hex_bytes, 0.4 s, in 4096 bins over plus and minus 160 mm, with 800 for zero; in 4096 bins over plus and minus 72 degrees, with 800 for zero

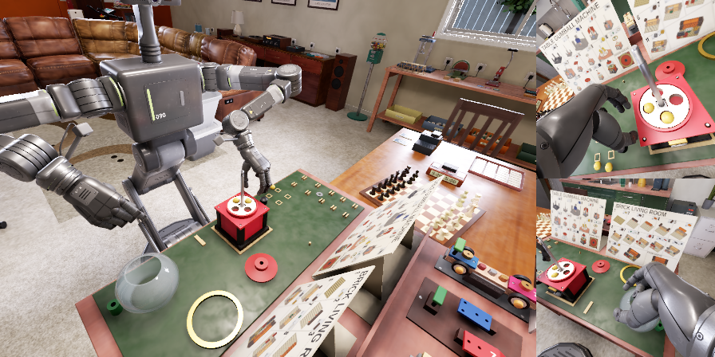R -285 438 433, 34 84 42, 78 0 -63, 23, tips 15 20 124, 15 73 126, 7 43 74, -10 40 66, -21 40 59. L -14 532 662, -6 99 -11, -85 1 53, 43, tips 15 -18 124, 24 -75 125, 7 -76 125, -10 -41 63, -21 -39 59. Base. Camera 680, 4 59 80, 100 -7 0

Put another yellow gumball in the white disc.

8057FF800800800800C2280080080080080080080080080080080080080080080040391E97D7F479A8C28E4800800800800800800800800800801802823800800800800800800
